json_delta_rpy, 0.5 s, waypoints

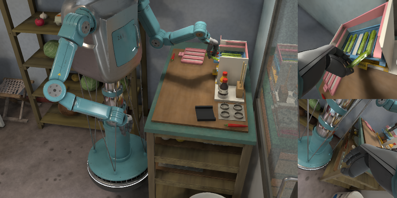R 251 -237 774, 0 0 -100, -10 100 0, 19, tips 15 30 124, 24 64 125, 6 64 126. L 445 412 951, 0 0 -100, -31 -95 0, 14, tips 15 -33 124, 24 -62 125, 6 -62 125. Base. Camera 959 -1175 1836, -42 69 -59, 87 50 -3

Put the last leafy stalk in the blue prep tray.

{"right": {"position": {"x": 0.1, "y": -0.2, "z": 0.1}, "thumb": {"thumb_x": 0.1, "thumb_y": -0.4, "thumb_z": 0.2}, "index": {"index_x": 0.0, "index_y": -0.1, "index_z": 0.0}, "middle": {"middle_x": 0.0, "middle_y": 0.1, "middle_z": 0.0}}, "left": {"position": {"x": 68.7, "y": 59.8, "z": -4.0}, "rotation": {"roll": 0.0, "pitch": 0.1, "yaw": 31.1}, "grip": 0.00, "thumb": {"thumb_x": 0.2, "thumb_y": -6.5, "thumb_z": -1.6}, "index": {"index_x": -0.7, "index_y": 2.8, "index_z": -0.7}, "middle": {"middle_x": -0.3, "middle_y": 3.1, "middle_z": -0.4}}}
